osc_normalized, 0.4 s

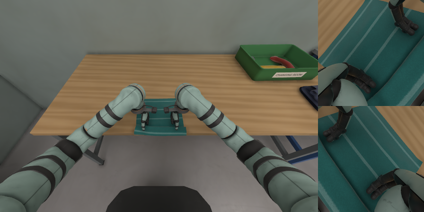R 441 -77 28, -50 -1 -87, 86 15 -50, 38, tips 13 14 105, 18 66 105, 4 64 105. L 438 67 28, -51 0 -86, -85 13 50, 40, tips 13 -13 105, 18 -65 106, 3 -66 106. Base. Head 0 43. Camera 153 0 540, 62 0 -79, 0 -100 0

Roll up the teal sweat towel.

[0.042, 0.003, -0.005, 0.005, -0.303, -0.005, 0.00, 0.002, 0.009, 0.003, 0.000, 0.000, 0.000, 0.000, 0.000, 0.000, 0.034, -0.006, -0.006, 0.008, -0.315, -0.013, 0.00, 0.002, -0.008, -0.001, 0.000, 0.007, 0.000, 0.000, 0.000, 0.000, 0.000, 0.000, 0.000, 0.000, 0.000]
